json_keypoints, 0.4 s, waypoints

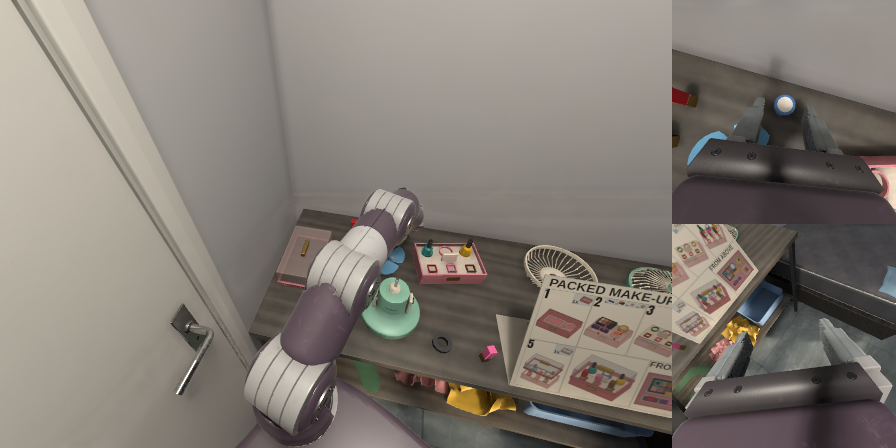R 212 -425 262, 71 -27 -65, -35 -94 0, 94. L 679 362 67, 51 36 -78, 57 -82 -1, 53. Base. Head 42 46. Camera 2 53 809, 52 46 -72, 66 -75 0
{"right": {"points": [125.9, -392.5, 339.5, 231.7, -371.6, 261.9, 191.6, -478.3, 262.3]}, "left": {"points": [618.3, 318.0, 160.4, 700.3, 331.3, 66.4, 658.5, 391.8, 67.2]}, "base": [0.0, 0.0, 0.000], "head": [0.726, 0.803]}

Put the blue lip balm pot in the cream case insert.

{"right": {"points": [126.1, -392.4, 339.3, 232.0, -371.6, 261.8, 191.9, -478.3, 262.3]}, "left": {"points": [638.4, 328.9, 132.4, 720.4, 342.2, 38.3, 678.6, 402.7, 39.1]}}
